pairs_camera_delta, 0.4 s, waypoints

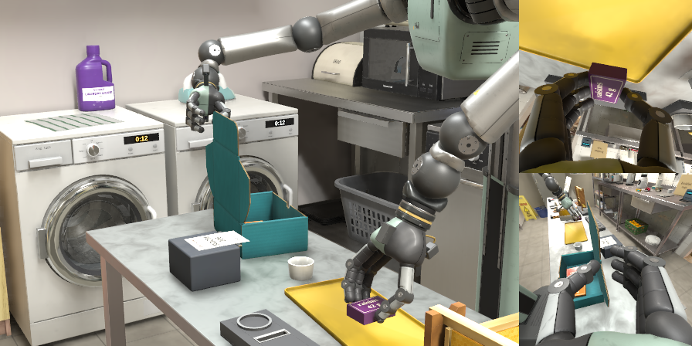R -125 -129 1781, 9 52 -85, -99 -3 -13, 16, tips 0 -17 145, 23 16 146, 0 16 146, -23 16 146. L 180 212 1187, -43 90 9, 53 34 -78, 41, tips 0 29 145, 23 -28 146, 0 -29 146, -23 -25 146. Base. Camera 584, -1 -97 -25

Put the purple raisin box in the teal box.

R: position x=-1 y=+0 z=+0 grip=+1 thumb thumb_x=+0 thumb_y=+0 thumb_z=+0 index index_x=+0 index_y=+0 index_z=+0 middle middle_x=+0 middle_y=+0 middle_z=+0 ring ring_x=+0 ring_y=+0 ring_z=+0 | L: position x=-46 y=-48 z=+127 rotation rx=-0.2 ry=+3.0 rz=+1.1 grip=-14 thumb thumb_x=+0 thumb_y=-8 thumb_z=-2 index index_x=+0 index_y=+3 index_z=-1 middle middle_x=+0 middle_y=+8 middle_z=-2 ring ring_x=+0 ring_y=+1 ring_z=+0 | base forward=+0 left=+0 turn_left=+0.0
